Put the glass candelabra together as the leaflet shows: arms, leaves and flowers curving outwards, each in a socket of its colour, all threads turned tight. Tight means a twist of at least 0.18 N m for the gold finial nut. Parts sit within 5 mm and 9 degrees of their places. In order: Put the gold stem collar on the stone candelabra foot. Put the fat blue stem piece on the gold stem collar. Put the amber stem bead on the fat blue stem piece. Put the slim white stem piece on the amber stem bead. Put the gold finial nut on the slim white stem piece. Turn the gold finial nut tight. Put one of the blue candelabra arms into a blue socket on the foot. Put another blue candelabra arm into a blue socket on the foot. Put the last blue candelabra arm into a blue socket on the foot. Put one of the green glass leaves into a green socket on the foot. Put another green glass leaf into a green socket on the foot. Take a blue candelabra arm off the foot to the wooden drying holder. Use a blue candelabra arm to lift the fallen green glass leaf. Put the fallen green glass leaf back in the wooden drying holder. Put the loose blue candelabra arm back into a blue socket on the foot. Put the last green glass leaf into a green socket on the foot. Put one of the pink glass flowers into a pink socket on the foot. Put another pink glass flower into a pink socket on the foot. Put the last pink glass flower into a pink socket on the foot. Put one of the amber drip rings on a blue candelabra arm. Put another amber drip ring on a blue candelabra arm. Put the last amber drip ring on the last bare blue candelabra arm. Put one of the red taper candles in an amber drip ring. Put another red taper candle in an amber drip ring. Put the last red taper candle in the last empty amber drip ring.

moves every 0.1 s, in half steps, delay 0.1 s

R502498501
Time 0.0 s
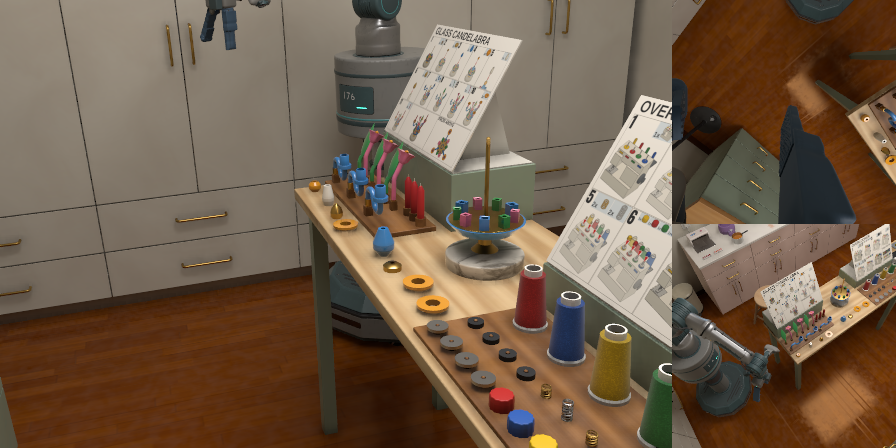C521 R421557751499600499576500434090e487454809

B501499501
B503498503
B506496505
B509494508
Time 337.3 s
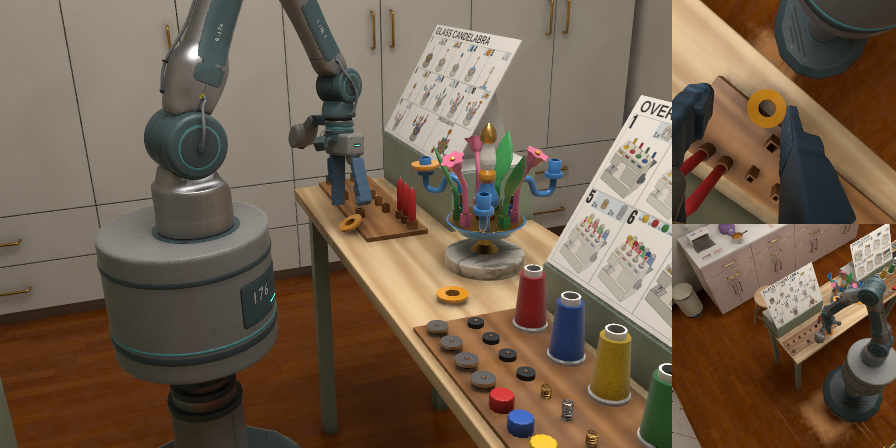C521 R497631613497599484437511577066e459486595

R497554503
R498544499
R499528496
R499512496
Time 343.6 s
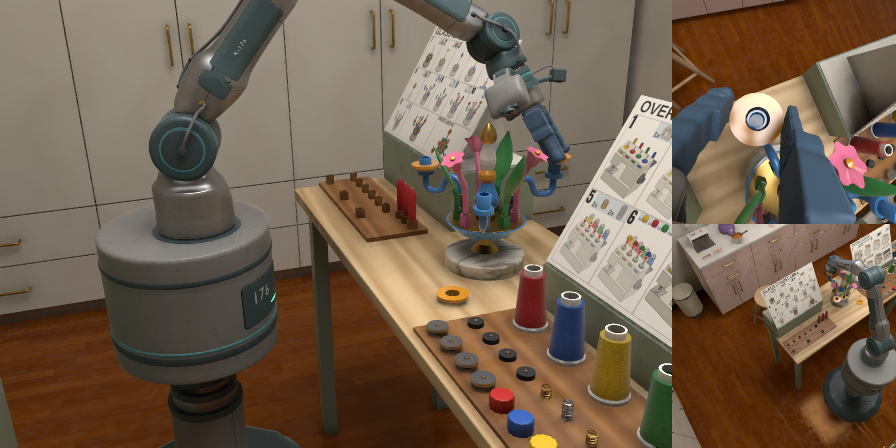C521 R600594559544584469460488409054e486497574

R494520495
R494512495
hold
hold
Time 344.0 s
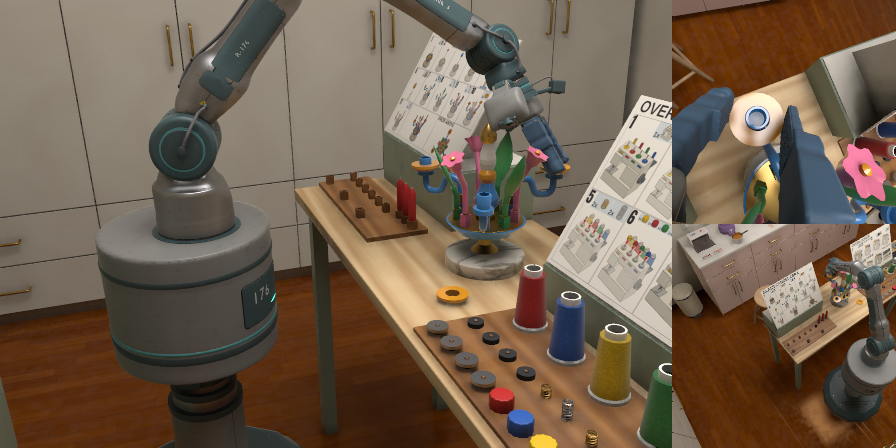C521 R600598559544584469460488409054e487498574

R497498497500500500510
R497498497500500500509
hold
hold
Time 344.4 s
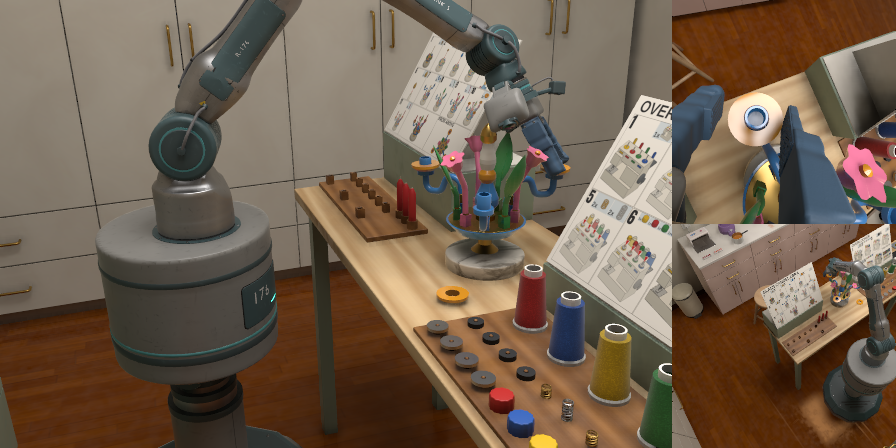C521 R600598558544584469459488409063e487498574

R496494501
R492486500
R486474502
R474450510
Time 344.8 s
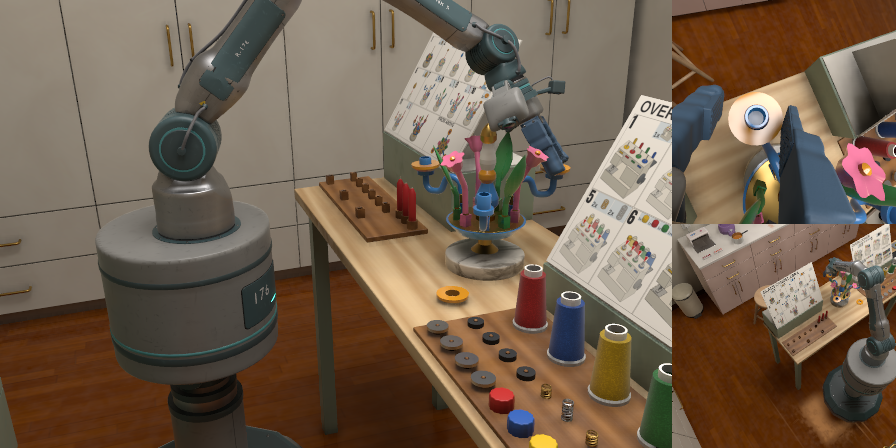C521 R599597558544584469460488409063e486497574

R461430517501504502500
R446414509504518505500
R438416489510534512500
R435430456518558518500
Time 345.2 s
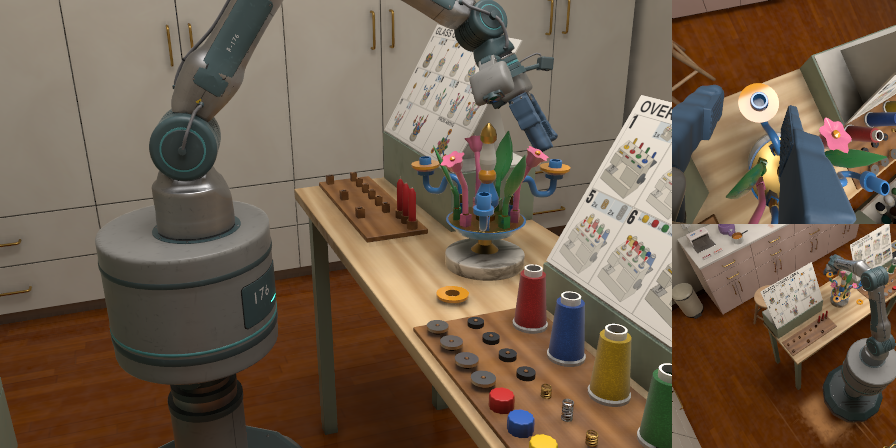C521 R591583561540585467453488413063e476490574

R432450430524574520500
R430470414530584518500
R424482408532586516508
R417496407533584513500
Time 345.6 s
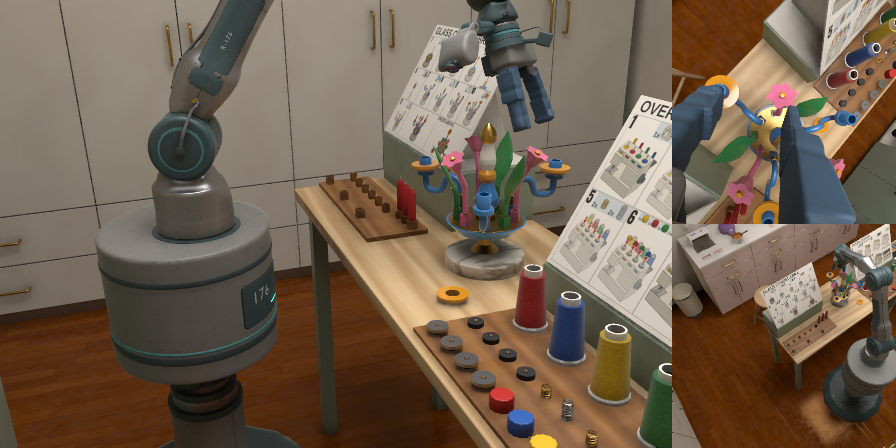C521 R577574547513594470417494444063e476490567

R411510409534582509500
R409526414533580505500
R411542423530578504500
R420566440530576502500
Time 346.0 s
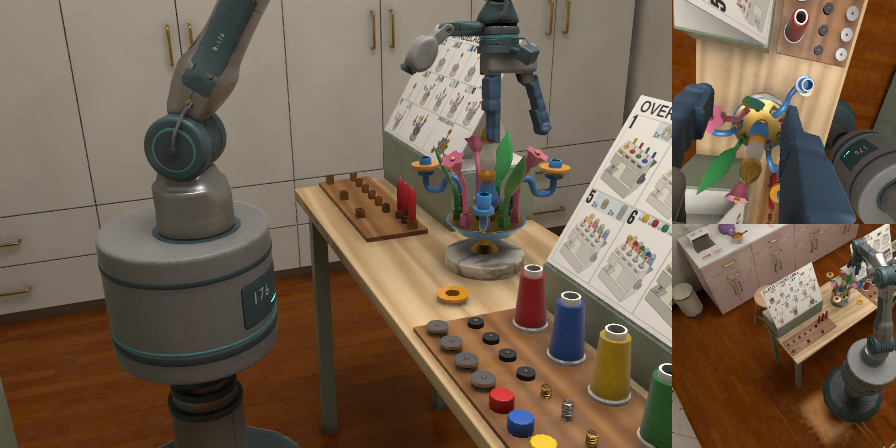C521 R562576531498599488401497490071e473489559

R431586455529572500500
R444604472528568496500
R455612488526562495500
R465616502526556495500
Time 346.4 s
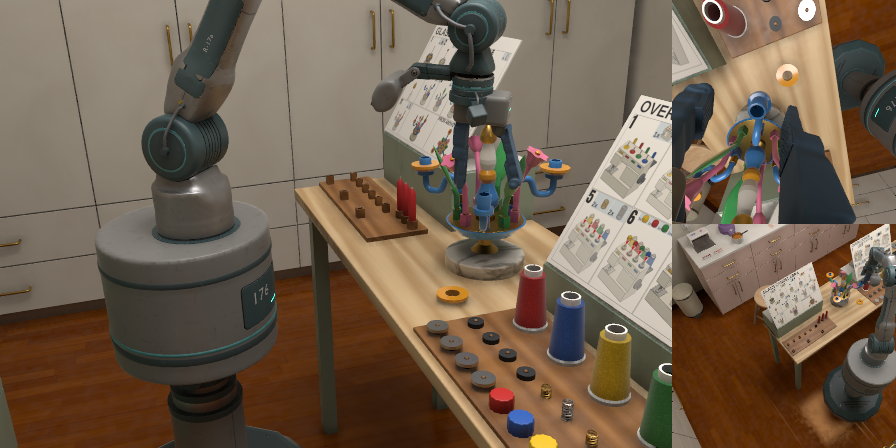C521 R547596521499599513411494545071e471490548

R471616508523550493500
R477606513520544490500
R480592516516536489500
R485566515510526491500
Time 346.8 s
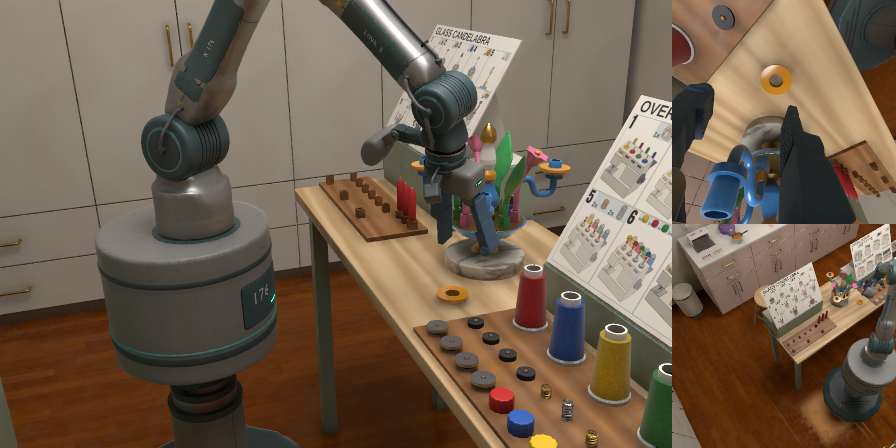C521 R542619522512596527430489571071e474494540

R491544511507516494500
R496520507
hold
R499496502500500500500
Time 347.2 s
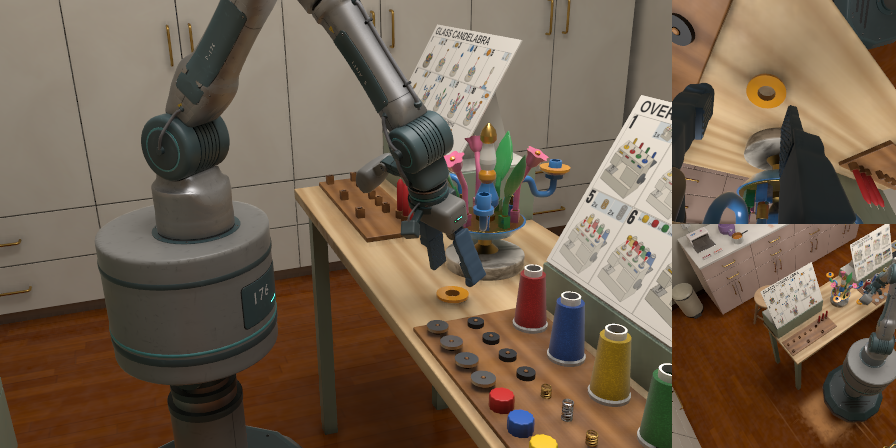C521 R541628524518594530437488577071e476496538

R498496501
hold
hold
hold
R502498506
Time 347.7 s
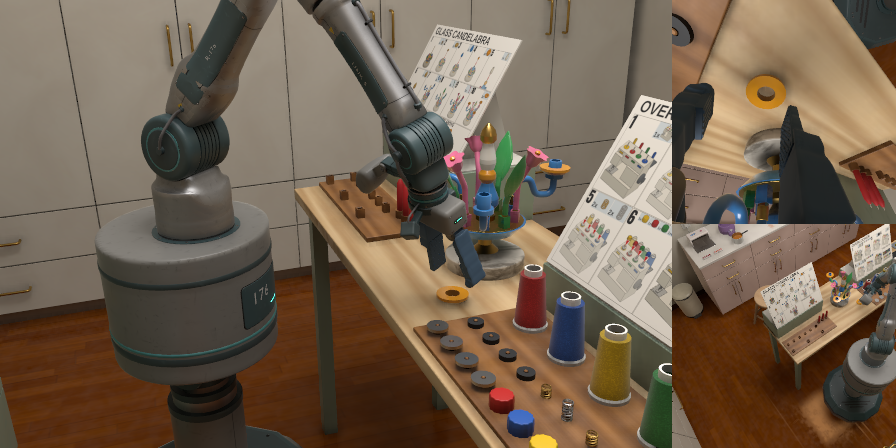C521 R540628524518594530438487577071e475496538

hold
hold
hold
R500516506500500500494
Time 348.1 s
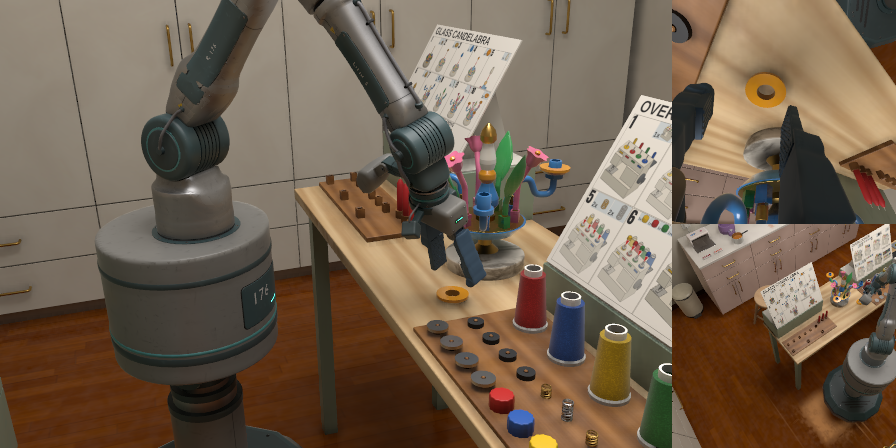C521 R541628525518594530437487577071e476496538

R502534514
R505550517
R505550517499500498500
R506540513
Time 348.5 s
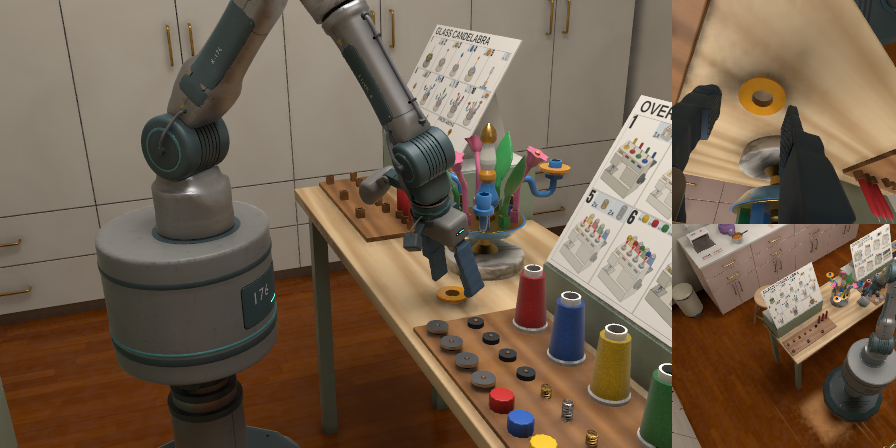C521 R542635527518594530437487577065e479499537

R504524507
R503510503
hold
hold
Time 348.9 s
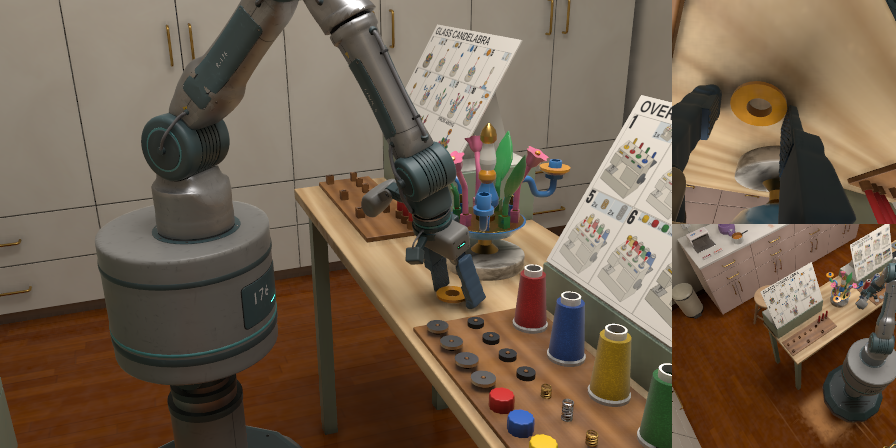C521 R543640528518594529437488577065e483502536

R498498501
R498498501500500500480
hold
hold
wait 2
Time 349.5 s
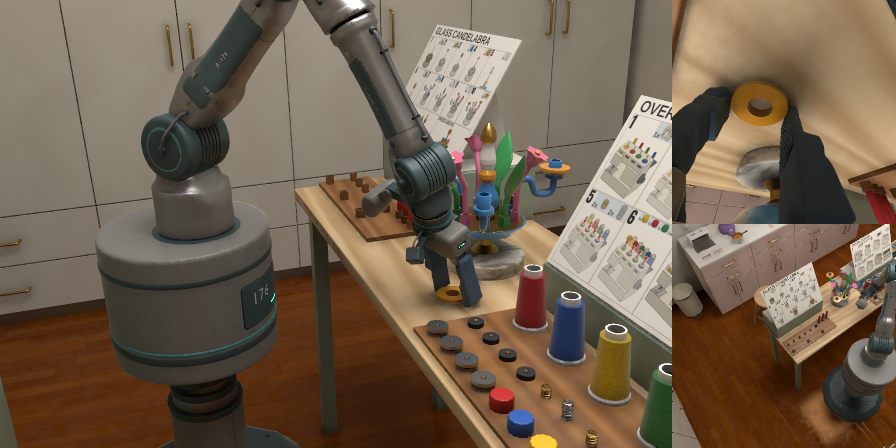C521 R543640528518594529437488577054e483502536

hold
R498490499
R494474493
R492452486
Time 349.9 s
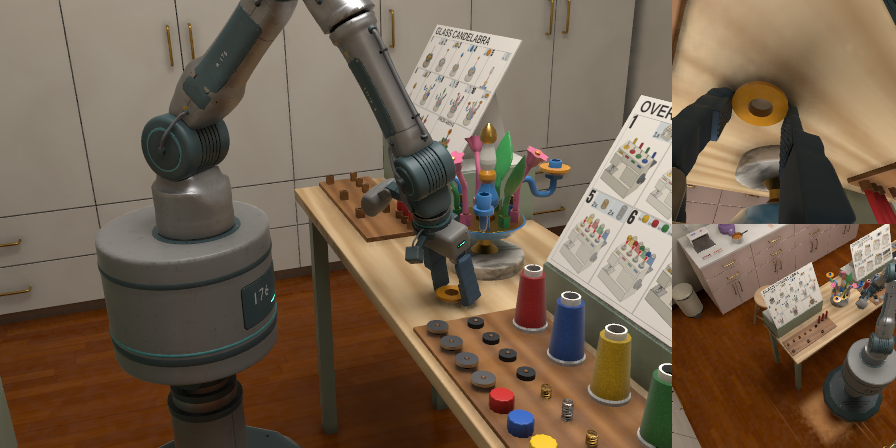C521 R543639528518594530437488577054e482501537

R487434483
R487418483
R487408485500504500500
R490400486499506498500
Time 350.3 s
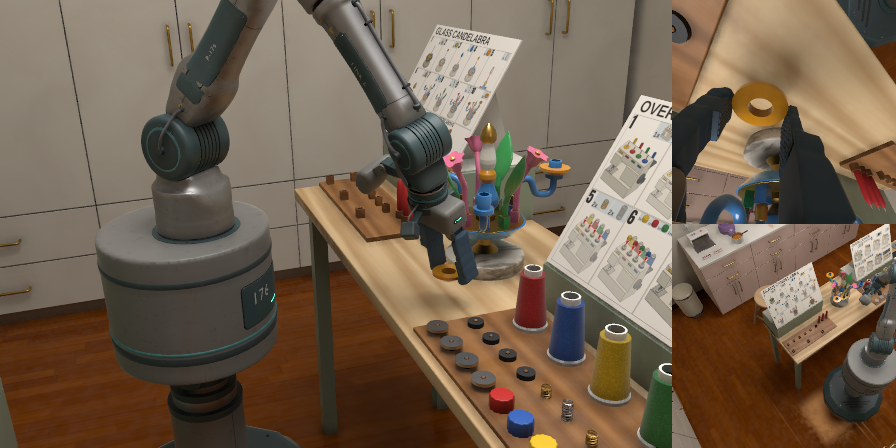C521 R540626524519594529438488577054e475496539

R493396491499506498500
R499394496499506498500
R506394498501508498500
R517400501501506498500
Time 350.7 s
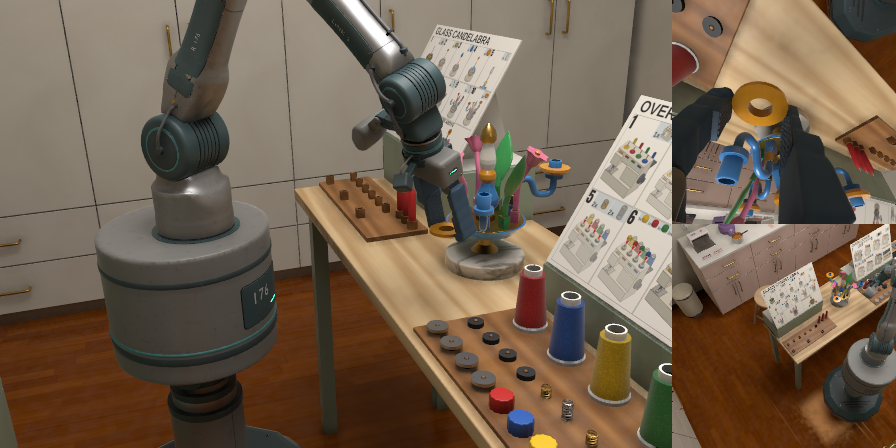C521 R540602523522593528442489581054e461486546

R531408506501504496500
R548430515
R562458528504498499500
R561486530504496501500
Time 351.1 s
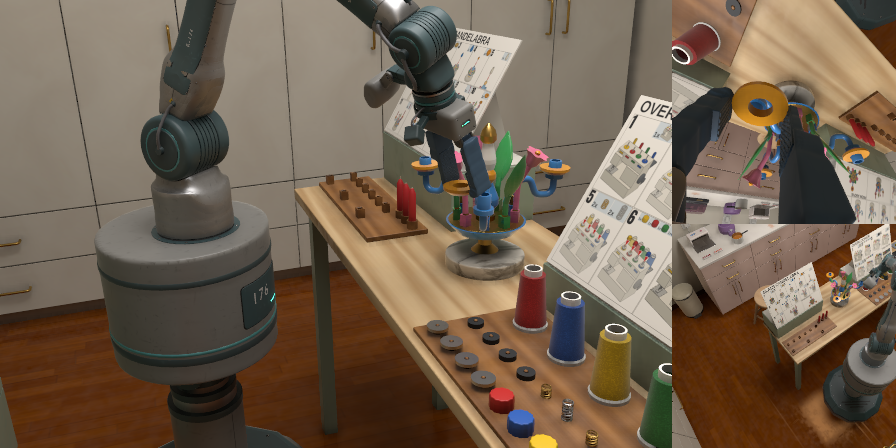C521 R547588524524593528443490582054e458484549

R547504526507496502500
R525508516504496501500
R509504508
hold
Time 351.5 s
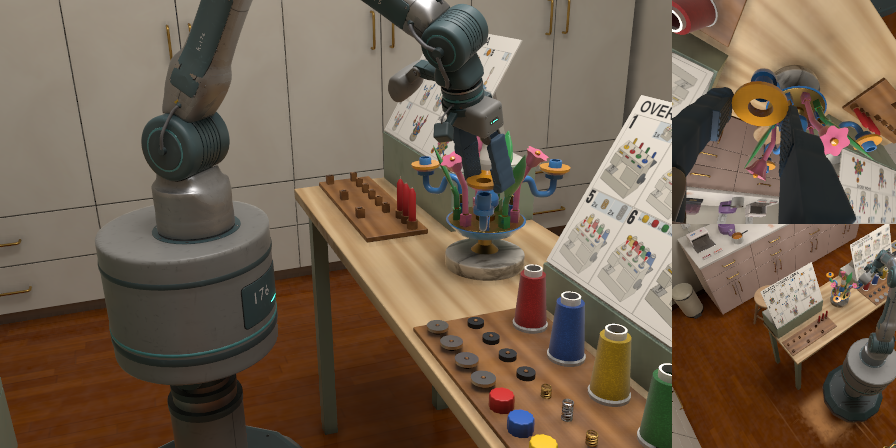C521 R556589529521592532441486580054e466488548

hold
hold
R500498500
hold
R498502501
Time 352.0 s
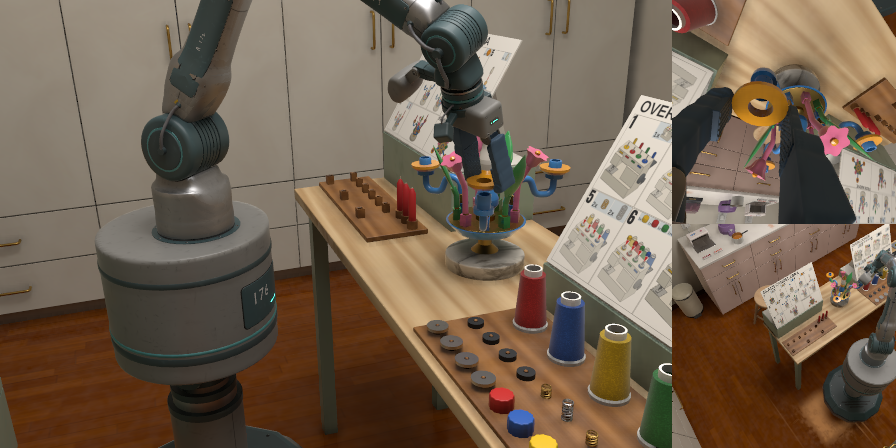C521 R556589529522592532441486580054e466488548

R500510500
R500516500
R501516502
R499516502
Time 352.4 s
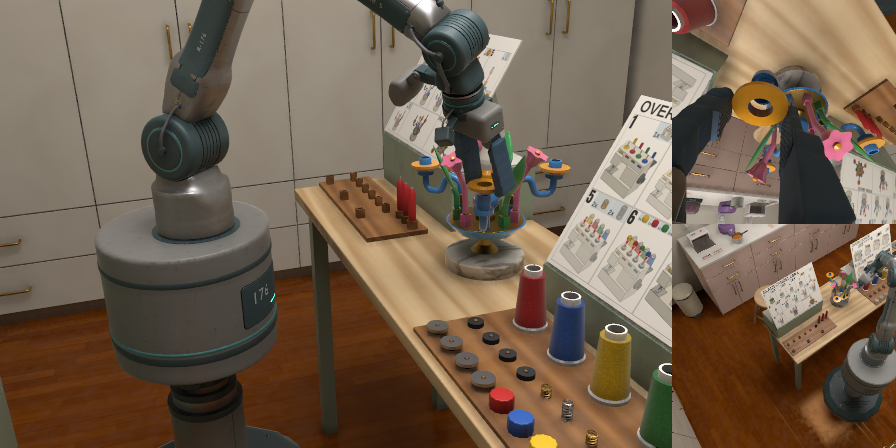C521 R556592528522592532441486580054e467488547

R497520503
R499524502
R499524504
R499516504
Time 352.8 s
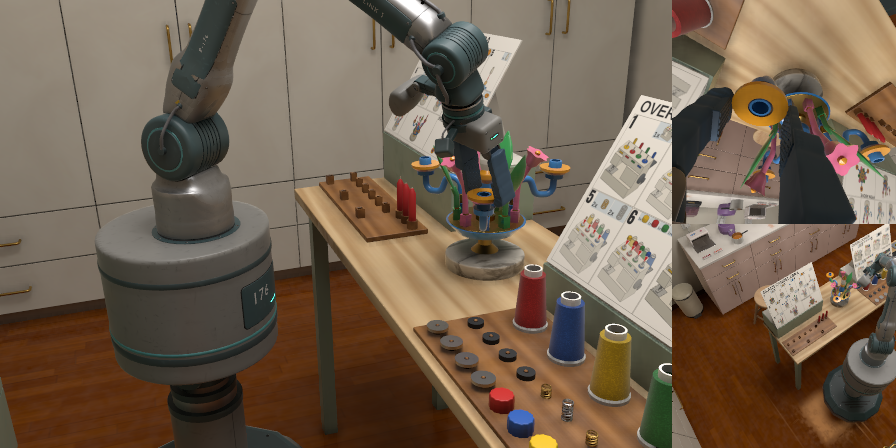C521 R556596529522592532441486580054e469489547

R499506504500500500500
R499500502
hold
hold
R499500502501500502510
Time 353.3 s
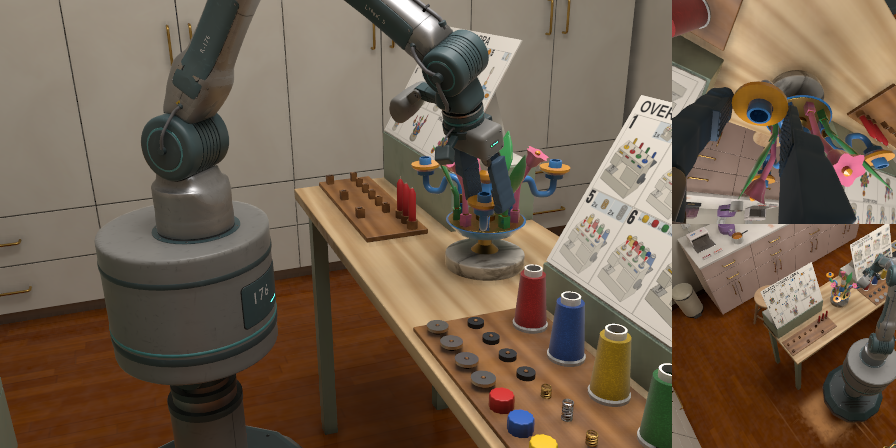C521 R556598529522592532441486580054e469490546

R499500502501500502509
R499500502500500500500
hold
R496490501
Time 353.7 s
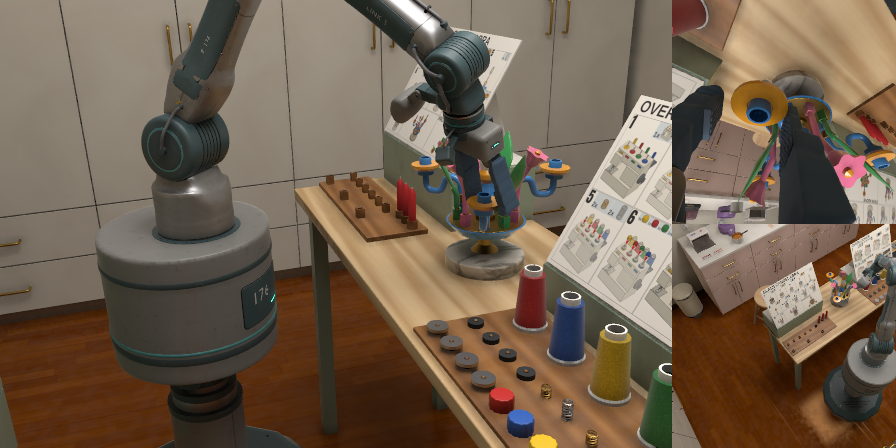C521 R556598529521592532441486580063e470490546

R492482500
R488464493
R485442484
R480430489498494501500
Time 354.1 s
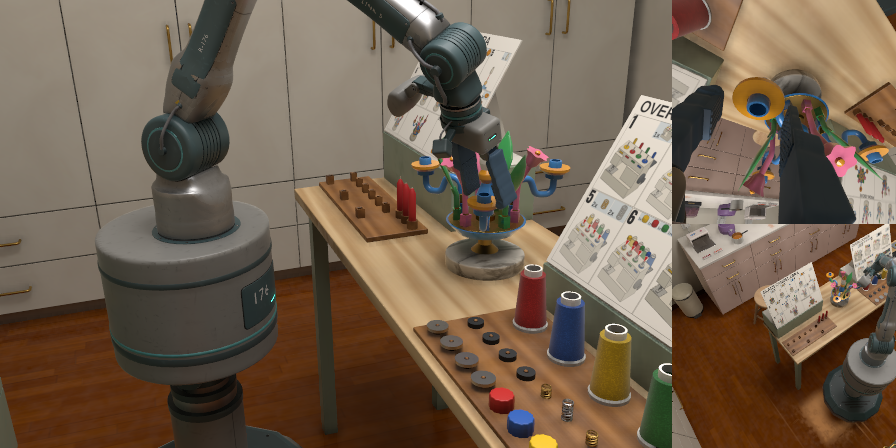C521 R554592528521592532441486580063e466488547

R473434508496486501500
R460444541492472502500
R449452577487454504500
R442460604482442503500
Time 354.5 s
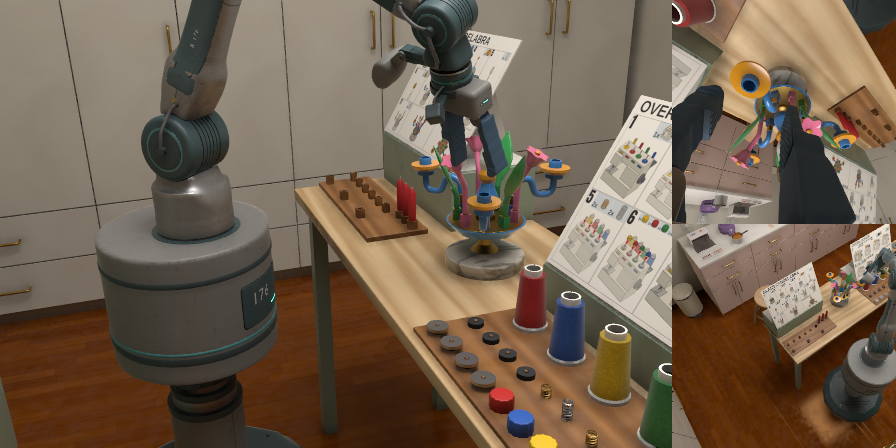C521 R547580534514594530428489568063e458484553

R446468615482440501500
R449480621484440501466
R459494624485440498500
R467510626485442498500
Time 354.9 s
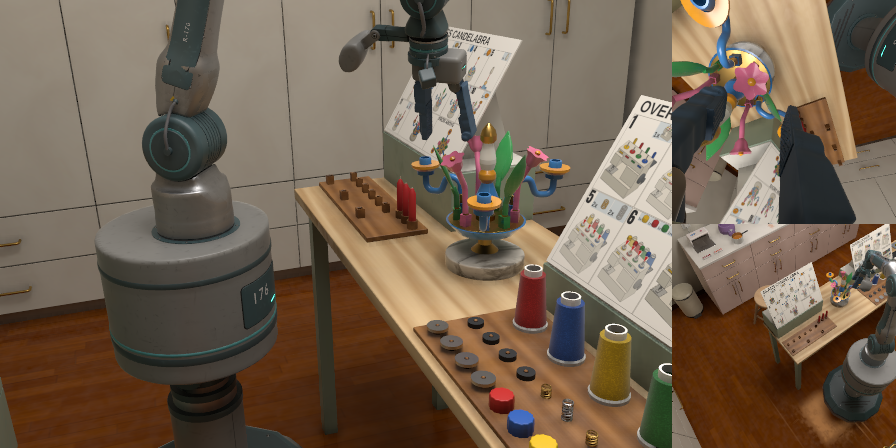C521 R537576558504598521406496533040e448479564

R471524625487444498500
R476542619487442498500
R478558612489442497500
R484574602491440496500
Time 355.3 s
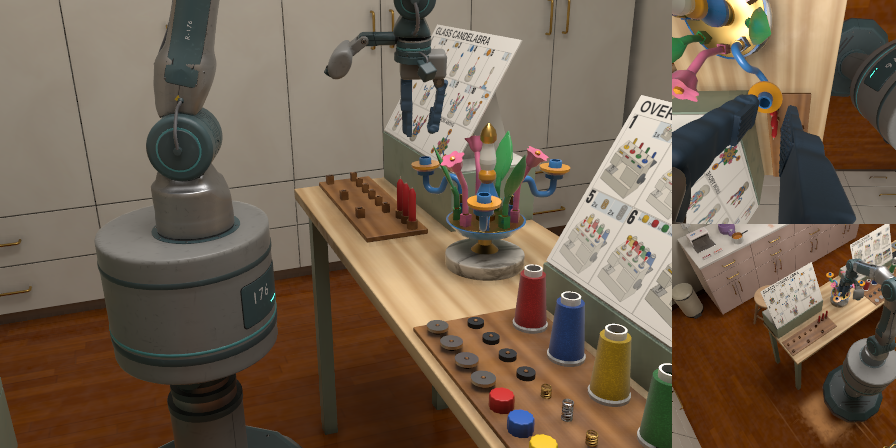C521 R533584583499599511400500494029e448479571

R489588591491438496500
R498594573491440496500
R507594552490448495500
R511578530493460496500
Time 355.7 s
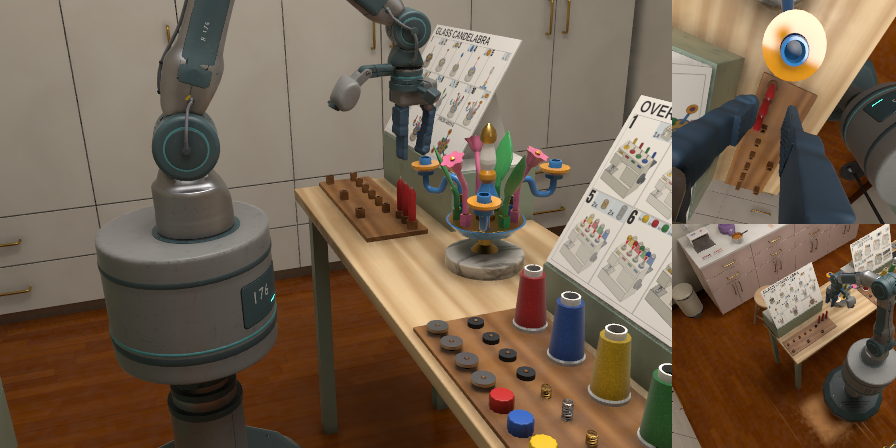C521 R532603598498600503411500454029e459483578

R511558516495472497500
R510532505499484496500
hold
hold
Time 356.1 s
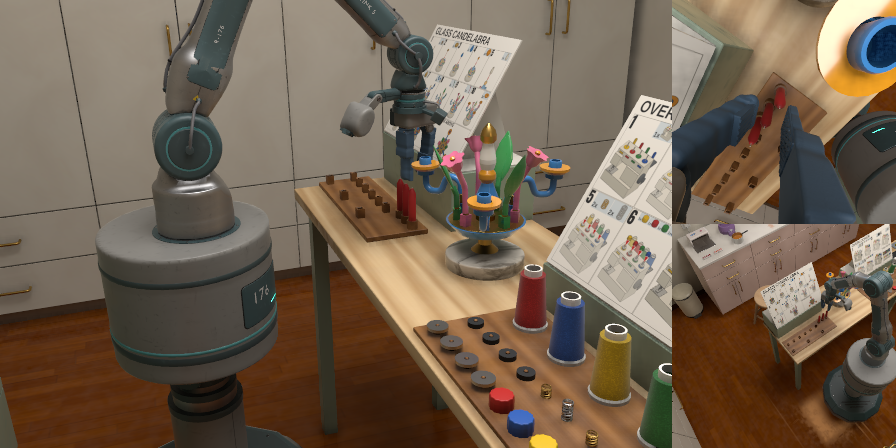C521 R535611601500600500418500442029e464485581

R498496499500500500500
hold
hold
hold
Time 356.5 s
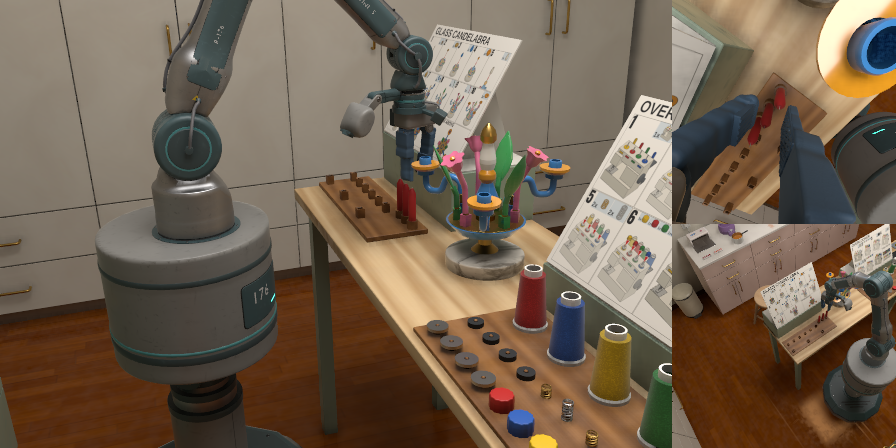C521 R534611600500600500418500442029e465485581

hold
R498498499
R497498497
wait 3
R497518497500500500494
R494540495
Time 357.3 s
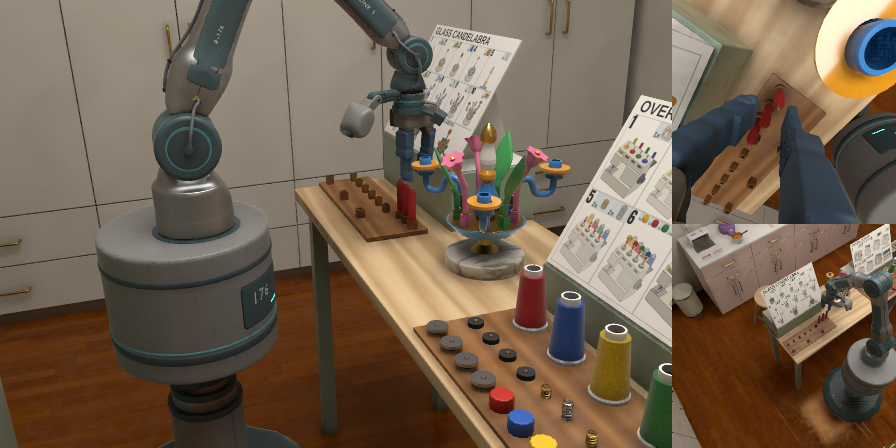C521 R534611600500600500418500442029e465485581

R494554495
R497550497
R498542499
R500530500
